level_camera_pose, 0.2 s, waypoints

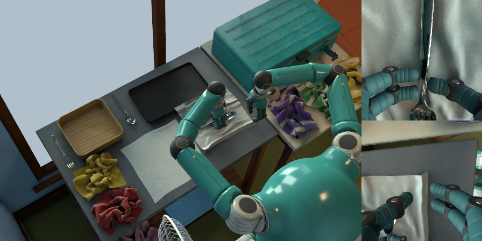R 348 1612 1027, 1 100 -3, 52 -3 -85, 22, tips 0 -20 146, 12 19 146, -12 20 147. L 190 1677 1022, 7 100 -3, -42 6 90, 9, tips 0 15 129, 12 -12 130, -12 -10 129. Base. Camera 2466, 2 85 52, 100 -2 0
R587903507501600497552497415022t500500500i500500500m500500500 L548919506507600497458506590009t500500500i500500500m500500500 B500500500

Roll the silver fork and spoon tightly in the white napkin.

R587903507501600497552497415021i500501500 L548919506507600496457507590021t500505501i500493500m500493500
